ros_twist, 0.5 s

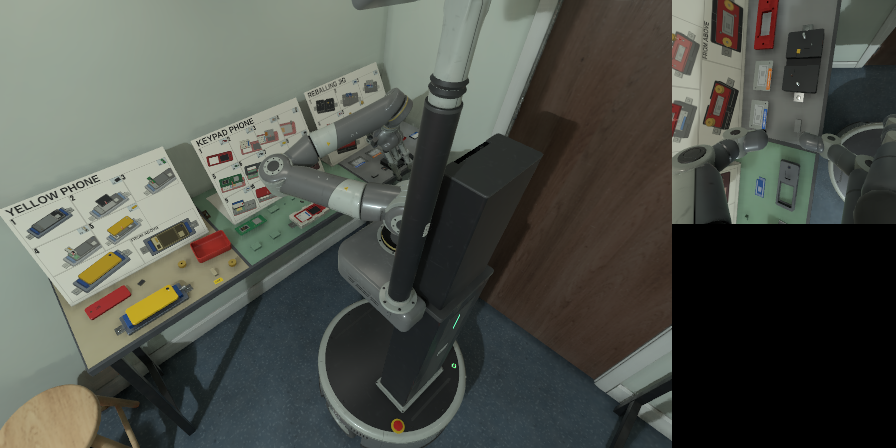R 416 -273 121, 38 -28 -88, -92 -10 -37, 37, tips 0 -32 158, 30 124 157, 0 29 160, -30 125 157. Base. Camera -309 568 859, 53 -46 -72, -65 -76 0

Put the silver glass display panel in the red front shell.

twist: {linear: {x: 0.004, y: -0.229, z: -0.009}, angular: {x: -0.19, y: 0.09, z: -0.06}}
gripper: {position: 0.037}
thumb: {thumb_x: 0.000, thumb_y: 0.000, thumb_z: 0.000}
index: {index_x: 0.000, index_y: 0.000, index_z: 0.000}
middle: {middle_x: 0.000, middle_y: 0.000, middle_z: 0.000}
ring: {ring_x: 0.000, ring_y: 0.000, ring_z: 0.000}
cmd_vel: {linear: {x: 0.000, y: 0.000}, angular: {z: 0.000}}
